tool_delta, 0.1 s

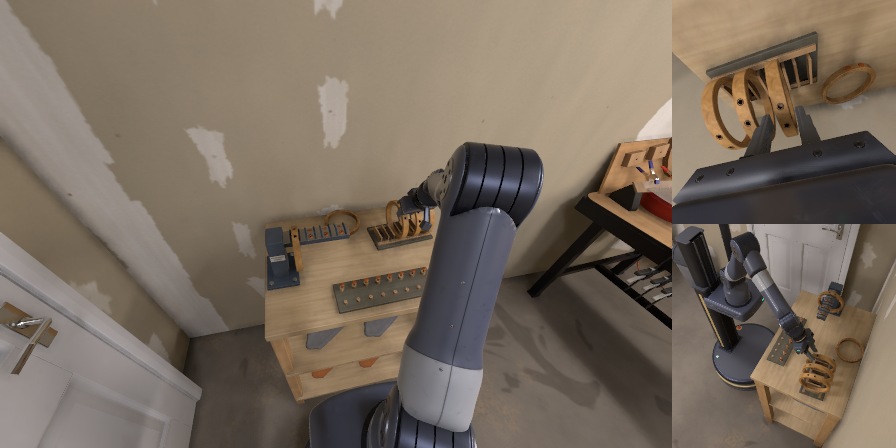R 237 556 653, -14 84 52, -96 0 -27, 34. Base. Head -10 43. Camera 711, 0 68 73, 100 0 0

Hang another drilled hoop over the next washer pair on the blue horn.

R500500503 B500500500
